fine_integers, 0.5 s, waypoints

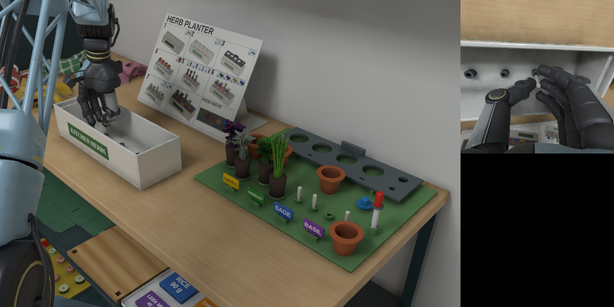R 810 320 80, 6 12 -99, 45 88 14, 5, tips 0 -14 176, 30 9 177, 0 15 178, -30 8 177. Base. Camera -190 -374 662, 81 27 -51, 31 -95 0
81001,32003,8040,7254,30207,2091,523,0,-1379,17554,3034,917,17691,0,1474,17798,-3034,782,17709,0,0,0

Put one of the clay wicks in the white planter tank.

81042,31985,6867,7302,30348,1958,0,0,-1031,17415,3034,925,17687,0,1008,17625,-3034,787,17704,13,0,-1
